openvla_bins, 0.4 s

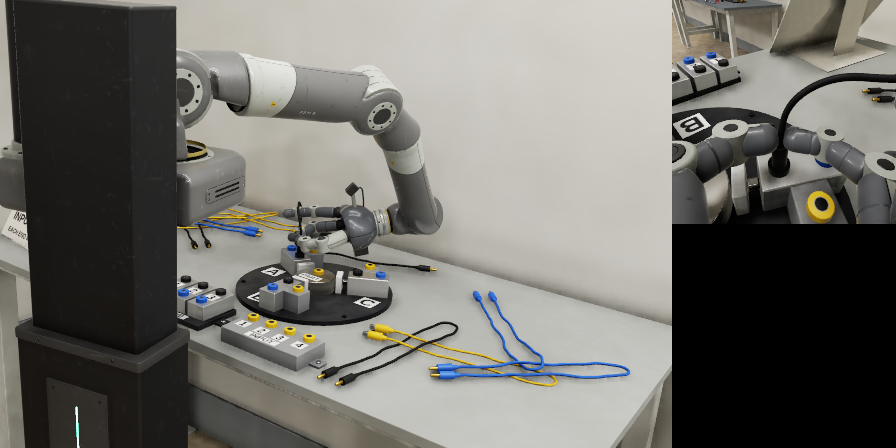R -86 34 1727, -98 20 -9, -15 -31 94, 2, tips 0 -16 157, 30 101 173, 0 9 159, -30 106 172. Base. Camera 636, 6 -95 -30

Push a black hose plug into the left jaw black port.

128 128 128 128 128 128 45 128 119 132 128 140 120 128 142 133 128 135 122 128 128 128
